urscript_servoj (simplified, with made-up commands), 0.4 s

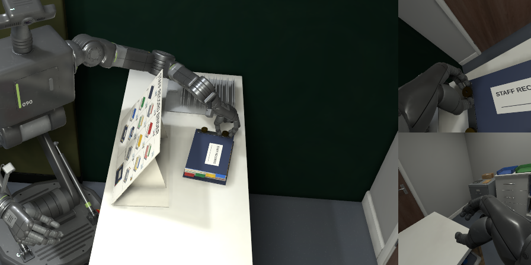R joints 95 67 -99 112 14 -24 133, 589 -207 201, 46 71 -53, 89 -35 29, 35, tips 15 22 124, 24 72 125, 7 72 125, -10 40 66, -21 39 60. L joints 18 63 -1 102 32 -91 62, 452 555 57, 1 0 -100, -56 -83 -1, 26, tips 15 -26 124, 24 -67 125, 7 -67 125, -10 -41 66, -21 -39 60. Torso joints 234. Base. Camera 1427 -524 1383, -53 51 -68, 63 77 9
right: servoj([1.6649, 1.1732, -1.7234, 1.9612, 0.2429, -0.4196, 2.3163])
right: rq_move(162)
right: set_thumb([0.015, 0.022, 0.124])
right: set_index([0.024, 0.072, 0.125])
right: set_middle([0.007, 0.072, 0.125])
right: set_ring([-0.010, 0.040, 0.066])
right: set_little([-0.021, 0.039, 0.060])
left: servoj([0.3215, 1.0988, -0.0120, 1.7769, 0.5566, -1.5843, 1.0793])
left: rq_move(187)
left: set_thumb([0.015, -0.026, 0.124])
left: set_index([0.024, -0.067, 0.125])
left: set_middle([0.007, -0.067, 0.125])
left: set_ring([-0.010, -0.041, 0.066])
left: set_little([-0.021, -0.039, 0.060])
set_torso([0.234])
set_base([0.000, 0.000, 0.0000])

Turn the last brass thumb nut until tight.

right: set_index([0.023, 0.072, 0.125])
right: set_ring([-0.010, 0.041, 0.065])
left: servoj([0.3253, 1.0977, -0.0149, 1.7733, 0.5557, -1.5830, 1.0772])
left: rq_move(193)
left: set_thumb([0.015, -0.028, 0.124])
left: set_index([0.024, -0.066, 0.125])
left: set_middle([0.007, -0.065, 0.125])
